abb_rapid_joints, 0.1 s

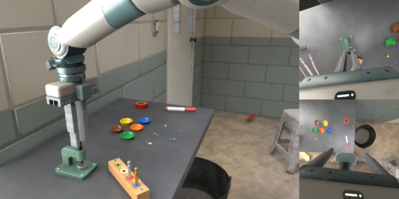R joints 118 13 -91 85 -63 98 -107, 574 4 356, 0 0 -100, 0 -100 0, 128. L joints -56 127 28 75 121 -65 4, 631 580 100, 0 0 -100, 0 -100 0, 18. Torso joints 693. Camera 174 1002 410, 47 -82 -32, -87 -49 -1
T_ROB_R: MoveAbsJ [117.9,13.4,-90.6,85.0,-63.5,97.9,-106.6], vmax, fine, tool0;
T_ROB_R: g_MoveTo 128.0;
T_ROB_L: MoveAbsJ [-56.1,127.2,28.2,74.6,120.5,-65.3,4.0], vmax, fine, tool0;
T_ROB_L: g_MoveTo 18.4;
Set_torso [693.3];

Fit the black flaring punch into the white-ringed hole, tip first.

T_ROB_R: MoveAbsJ [117.9,13.5,-90.6,85.1,-63.4,97.9,-106.6], vmax, fine, tool0;
T_ROB_L: MoveAbsJ [-57.1,127.2,28.2,74.6,120.4,-64.3,4.1], vmax, fine, tool0;
